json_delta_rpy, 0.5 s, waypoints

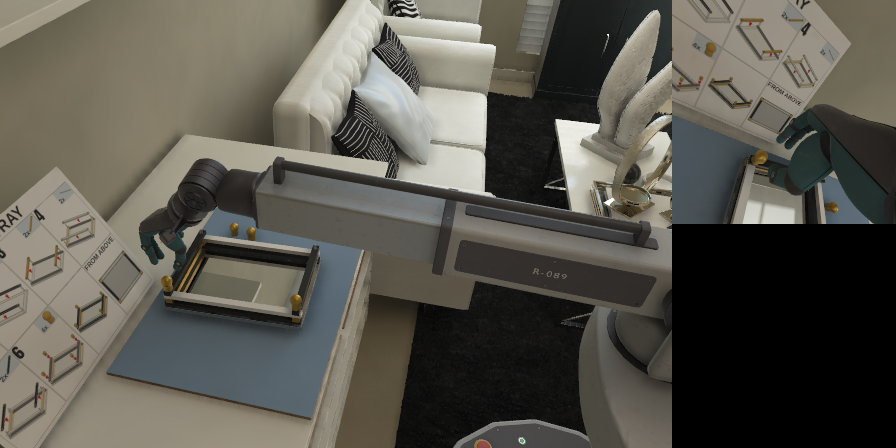R 884 51 125, -1 0 -100, 98 -18 0, 33, tips 15 23 122, 23 71 123, 6 72 123, -9 31 78, -18 32 70. Base. Camera 364 696 839, 22 -75 -63, -96 -30 2

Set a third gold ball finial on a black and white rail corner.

{"arm": {"position": {"x": -19.0, "y": -201.8, "z": -18.0}, "rotation": {"roll": 0.6, "pitch": -0.2, "yaw": -25.6}, "thumb": {"thumb_x": 0.1, "thumb_y": -0.1, "thumb_z": 0.0}, "index": {"index_x": 0.0, "index_y": 0.1, "index_z": 0.0}, "middle": {"middle_x": 0.0, "middle_y": -0.6, "middle_z": 0.3}, "ring": {"ring_x": 0.0, "ring_y": -0.1, "ring_z": -0.5}, "little": {"little_x": 0.3, "little_y": 0.2, "little_z": -0.1}}, "base": {"forward": -0.1, "left": 0.0, "turn_left": 0.0}}
